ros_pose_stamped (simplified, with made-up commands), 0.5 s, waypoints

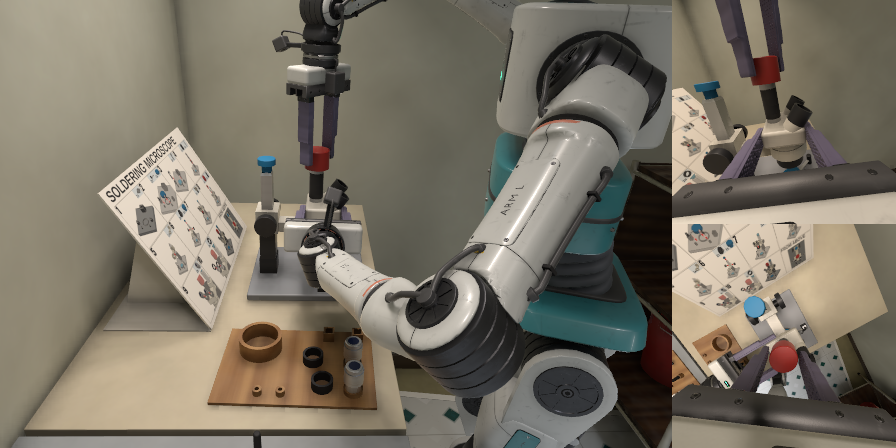R 458 10 275, 2 0 -100, -32 -95 -1, 56. L 437 29 163, 33 -93 -14, -94 -33 -2, 70. Base. Camera 164 805 535, 27 -86 -43, -95 -32 3
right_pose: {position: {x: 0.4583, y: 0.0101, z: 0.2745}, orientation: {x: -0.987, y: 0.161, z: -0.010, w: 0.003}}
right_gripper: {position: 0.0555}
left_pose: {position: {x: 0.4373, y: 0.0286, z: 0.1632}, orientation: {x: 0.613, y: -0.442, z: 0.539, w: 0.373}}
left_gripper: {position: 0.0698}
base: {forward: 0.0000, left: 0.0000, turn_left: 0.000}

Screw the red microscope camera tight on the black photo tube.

right_pose: {position: {x: 0.4583, y: 0.0097, z: 0.2745}, orientation: {x: -0.933, y: -0.359, z: -0.012, w: 0.000}}
left_pose: {position: {x: 0.4373, y: 0.0286, z: 0.1632}, orientation: {x: 0.615, y: -0.441, z: 0.539, w: 0.371}}
left_gripper: {position: 0.0597}
